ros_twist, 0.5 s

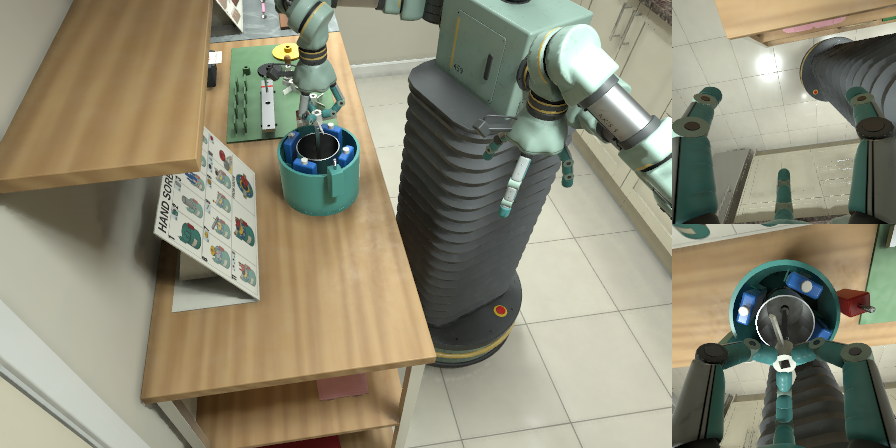R 457 -104 1105, 0 0 -100, -85 -53 0, 18, tips 0 -16 131, 15 9 131, -15 9 131. L 276 347 1188, 0 0 -100, 1 -100 0, 142, tips 0 82 147, 71 -41 147, -71 -41 147. Base. Camera 838 748 1780, -29 -59 -75, -88 47 -3

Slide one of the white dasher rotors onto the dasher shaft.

right_twist: {linear: {x: 0.001, y: 0.000, z: -0.017}, angular: {x: 0.01, y: 0.00, z: -0.01}}
right_gripper: {position: 0.004}
right_thumb: {thumb_x: 0.000, thumb_y: 0.000, thumb_z: 0.000}
right_index: {index_x: 0.000, index_y: 0.000, index_z: 0.000}
right_middle: {middle_x: 0.000, middle_y: 0.000, middle_z: 0.000}
left_twist: {linear: {x: 0.000, y: 0.000, z: 0.000}, angular: {x: 0.00, y: 0.00, z: 0.00}}
left_gripper: {position: 0.142}
left_thumb: {thumb_x: 0.000, thumb_y: 0.000, thumb_z: 0.000}
left_index: {index_x: 0.000, index_y: 0.000, index_z: 0.000}
left_middle: {middle_x: 0.000, middle_y: 0.000, middle_z: 0.000}
cmd_vel: {linear: {x: 0.000, y: 0.000}, angular: {z: 0.000}}
